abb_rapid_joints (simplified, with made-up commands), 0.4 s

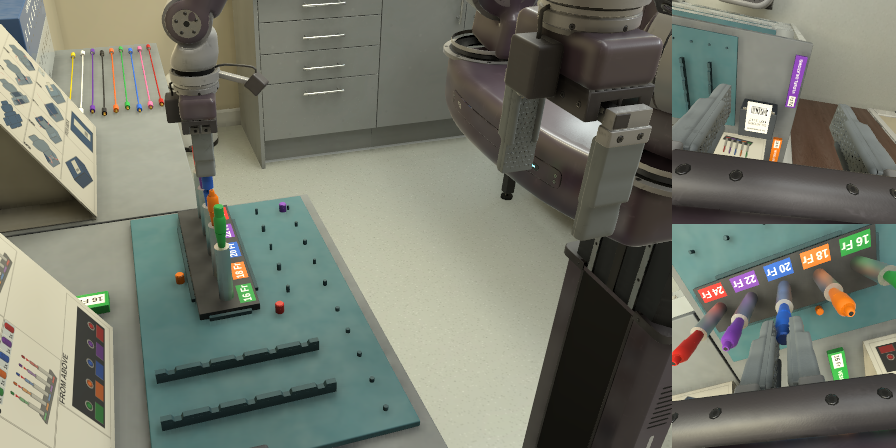R joints 11 33 36 79 0 33 -3, 475 -268 184, -1 0 -100, 13 99 0, 13. L joints 22 -6 -3 139 0 50 -22, 269 275 407, 0 1 -100, 0 100 1, 94. Torso joints 915. Base. Camera 556 636 644, -26 -80 -54, -95 30 1
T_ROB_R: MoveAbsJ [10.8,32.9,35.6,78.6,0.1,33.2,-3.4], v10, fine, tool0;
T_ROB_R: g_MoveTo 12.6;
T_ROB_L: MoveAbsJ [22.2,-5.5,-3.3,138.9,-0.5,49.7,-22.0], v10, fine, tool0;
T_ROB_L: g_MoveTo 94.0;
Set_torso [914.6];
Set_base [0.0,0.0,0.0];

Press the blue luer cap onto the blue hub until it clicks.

T_ROB_R: MoveAbsJ [10.8,33.7,35.9,78.3,0.1,32.5,-3.4], v20, fine, tool0;
T_ROB_R: g_MoveTo 0.0;
T_ROB_L: MoveAbsJ [22.2,-5.5,-3.3,139.0,-0.5,49.7,-22.0], v10, fine, tool0;
Set_base [-0.1,0.0,0.0];
